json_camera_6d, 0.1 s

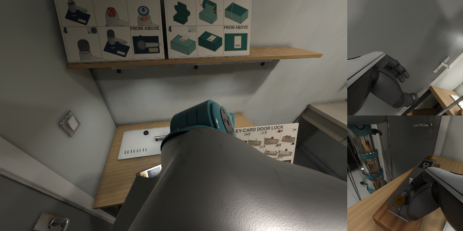R 86 253 704, 34 94 7, -85 34 -40, 8, tips 13 30 124, 16 63 125, 7 43 67. L -158 669 150, -10 -50 86, 99 -6 8, 38, tips 15 -20 124, 21 -74 125, 4 -74 125. Base. Head -76 40. Camera 1557, 0 -76 -65
{"right": {"position": [0.086, 0.253, 0.704], "rotation": [0.400, -0.075, -0.913, -0.851, 0.338, -0.401], "gripper": 0.008, "thumb": [0.013, 0.030, 0.124], "index": [0.016, 0.063, 0.125], "middle": [0.007, 0.043, 0.067]}, "left": {"position": [-0.158, 0.669, 0.150], "rotation": [-0.012, -0.863, -0.505, 0.995, -0.063, 0.082], "gripper": 0.038, "thumb": [0.015, -0.020, 0.124], "index": [0.021, -0.074, 0.125], "middle": [0.004, -0.074, 0.125]}, "base": [0.000, 0.000, 0.000], "head": [-1.321, 0.707]}

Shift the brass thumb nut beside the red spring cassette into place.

{"right": {"position": [0.089, 0.255, 0.703], "rotation": [0.238, -0.028, -0.971, -0.950, 0.200, -0.239], "gripper": 0.000, "thumb": [0.020, 0.058, 0.113], "index": [0.021, 0.035, 0.112], "middle": [0.007, 0.043, 0.064]}, "left": {"position": [-0.158, 0.669, 0.150], "rotation": [-0.012, -0.863, -0.505, 0.995, -0.062, 0.082], "gripper": 0.039, "thumb": [0.015, -0.019, 0.124], "index": [0.021, -0.074, 0.125], "middle": [0.004, -0.074, 0.125]}, "base": [0.000, 0.000, 0.000], "head": [-1.320, 0.707]}
